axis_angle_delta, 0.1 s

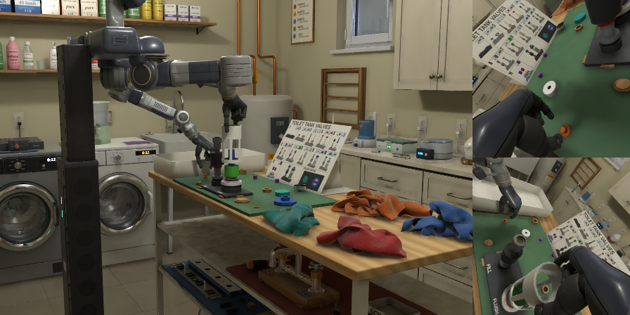R 442 -79 268, 0 0 -100, 77 64 0, 46, tips 15 6 125, 15 88 126, 6 45 63, -10 43 56, -22 41 51. L 497 278 67, 0 0 -100, -76 65 0, 16, tips 15 -25 124, 15 -69 125, 6 -43 74, -10 -40 66, -22 -39 60. Base. Camera -468 -1840 451, 46 87 -15, 88 -47 0

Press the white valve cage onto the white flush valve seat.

right position: -0.1 -0.1 -0.3; gripper: 3.1; thumb: 0.3 4.2 -0.7; index: 0.4 -4.1 -0.8; middle: 0.0 0.0 0.0; ring: 0.0 0.0 -0.1; little: 0.1 0.0 0.1
left position: 0.0 0.0 0.0; gripper: 1.6; thumb: 0.0 0.0 0.0; index: 0.0 0.0 0.0; middle: 0.0 0.0 0.0; ring: 0.0 0.0 0.0; little: 0.1 0.0 0.0
